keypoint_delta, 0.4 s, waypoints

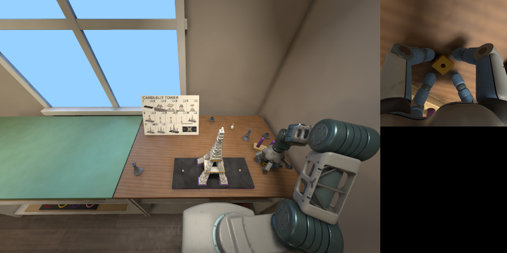R 476 733 398, 0 100 0, -86 0 51, 51, tips 0 -35 158, 36 0 158, 0 35 158, -35 0 158. Base. Head 0 45. Camera 754, 0 71 71, 100 0 0

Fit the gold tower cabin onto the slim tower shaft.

R500504500487500508513500492t500512500i487500500m500487500r512500500 B500500500
